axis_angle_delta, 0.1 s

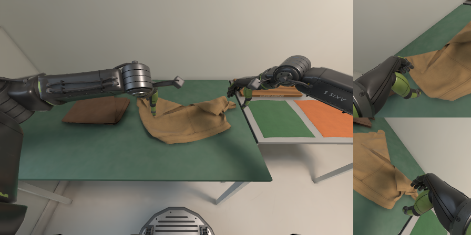R 542 -259 928, 4 1 -100, 91 42 5, 65, tips 15 6 124, 21 87 126, 4 86 126, -13 87 122, -28 89 109. L 499 88 941, 6 1 -100, -99 -9 -6, 65, tips 15 -7 124, 21 -87 125, 4 -86 125, -13 -87 122, -28 -89 109. Base. Head 0 48. Camera 101 -1 1311, 67 0 -75, 0 -100 0

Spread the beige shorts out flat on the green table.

right position: -1.9 0.3 -0.3; rotation: -0.20 0.70 0.68 2.2; gripper: 6.5; thumb: 0.0 0.0 0.0; index: 0.0 0.0 0.0; middle: 0.0 0.0 0.0; little: 0.0 0.0 0.0
left position: -2.6 -1.0 -0.7; rotation: 0.03 0.95 0.31 1.6; gripper: 6.5; thumb: 0.0 0.0 0.0; middle: 0.0 -0.1 0.0; ring: 0.0 0.1 0.0; little: 0.0 0.0 0.0
base: 0.0 0.0 0.0
